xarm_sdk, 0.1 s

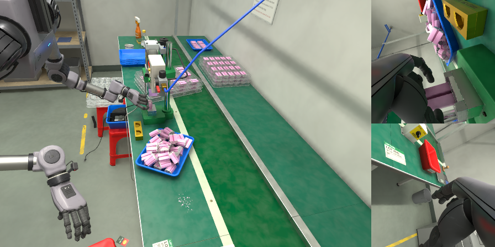R 190 -479 172, -19 -40 -90, 77 -62 12, 96, tips 15 -12 123, 26 105 124, 5 106 125, -16 106 122, -40 102 103. L 471 285 114, 93 7 -36, -12 98 -12, 31, tips 16 -15 109, 24 -78 111, 5 -43 74, -11 -40 66, -27 -38 60. Base. Camera 419 -916 912, 19 77 -61, 98 -17 8
right.set_servo_cartesian([189.5, -479.4, 171.7, 172.4, 25.4, 47.8])
right.set_gripper_position(850)
right.move_thumb(15.0, -12.1, 123.1)
right.move_index(25.9, 105.4, 124.4)
right.move_middle(5.0, 106.3, 125.3)
right.move_ring(-16.1, 106.2, 121.7)
right.move_little(-39.7, 102.0, 103.2)
left.set_servo_cartesian([471.3, 284.6, 114.4, -161.2, 67.9, -155.3])
left.set_gripper_position(273)
left.move_thumb(15.5, -14.8, 109.1)
left.move_index(23.7, -77.9, 110.5)
left.move_middle(5.0, -43.5, 74.4)
left.move_ring(-11.3, -40.1, 66.1)
left.move_little(-27.0, -37.7, 59.9)
base.move(0.0, 0.0, 0.0)

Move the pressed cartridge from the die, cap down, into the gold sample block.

right.set_servo_cartesian([189.4, -479.4, 171.7, 172.4, 25.4, 47.8])
right.move_thumb(15.0, -12.0, 123.1)
left.set_servo_cartesian([474.2, 284.7, 114.9, -161.3, 67.9, -155.4])
left.set_gripper_position(272)
left.move_thumb(15.6, -15.3, 108.6)
left.move_index(23.3, -77.1, 110.2)
left.move_middle(5.0, -43.5, 74.2)
left.move_ring(-11.4, -39.6, 65.8)
left.move_little(-27.4, -38.0, 59.6)
